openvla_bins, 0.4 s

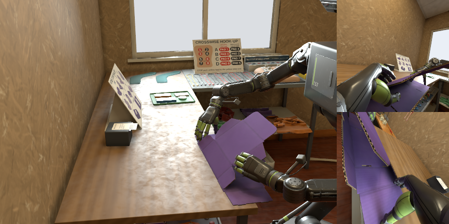R 200 115 1578, -1 94 34, -62 26 -74, 96, tips 14 -12 123, 21 106 124, 3 108 125, -13 107 122, -28 104 102. L 296 184 1218, -11 3 99, 84 54 7, 37, tips 15 -21 125, 21 -73 125, 4 -73 125, -12 -74 122, -28 -75 109. Base. Camera 1447, -2 -93 -36

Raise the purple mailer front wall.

128 128 128 128 128 128 255 128 128 128 128 128 128 128 128 128 128 128 128 128 128 128 88 92 112 152 136 46 95 128 128 128 128 128 128 128 128 128 128 128 128 128 128 128 128 128 128
